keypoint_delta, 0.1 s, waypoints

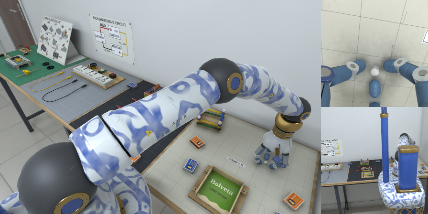R 399 599 445, 0 100 0, -52 0 85, 30, tips 0 -23 146, 20 12 146, -19 12 146. Base. Camera 614, 0 61 79, 100 0 0

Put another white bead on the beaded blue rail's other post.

R500503500489500516509500483t500510500i492495500m509495500 B499499500
